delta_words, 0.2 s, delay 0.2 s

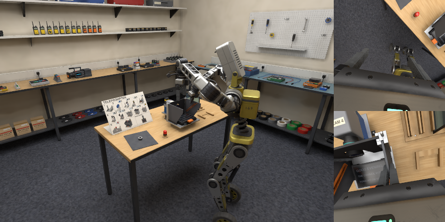R 218 678 1788, -22 94 27, 77 0 64, 5. L 91 437 1263, 0 100 0, 38 0 92, 110. Base. Camera 874, 0 39 92, 100 1 0

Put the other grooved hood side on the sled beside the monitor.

R down 1 open 18 B500500500
